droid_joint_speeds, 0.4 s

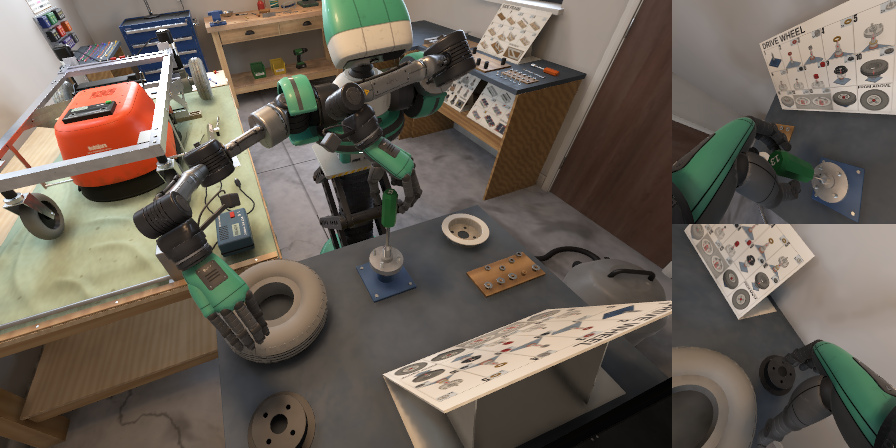R joints 86 64 -55 64 93 -77 -30, 599 -459 191, 0 0 -100, 89 46 0, 96, tips 15 -10 124, 21 99 126, 4 104 126, -12 104 122, -28 102 103. L joints 132 -14 -103 63 94 -104 114, 496 -119 261, 0 -1 -100, -70 -71 0, 39, tips 15 -19 125, 24 -74 125, 6 -73 125, -10 -40 66, -22 -39 60. Torso joints 225. Base. Camera 950 -368 690, -70 19 -69, 33 94 -7

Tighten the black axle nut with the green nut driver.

[0.00, 0.00, 0.00, 0.01, 0.00, 0.00, 0.00, 0.00, 0.000, 0.000, 0.000, 0.000, 0.000, 0.000, 0.000, 0.000, 0.000, 0.000, 0.000, 0.000, 0.000, 0.000, 0.000, -0.01, -0.01, 0.00, -0.01, 0.00, 0.00, 0.00, 0.59, 0.000, 0.000, 0.000, 0.000, 0.000, 0.000, 0.000, 0.000, 0.000, 0.000, 0.000, 0.000, 0.000, 0.000, 0.000, 0.000, 0.000, 0.000, 0.000]
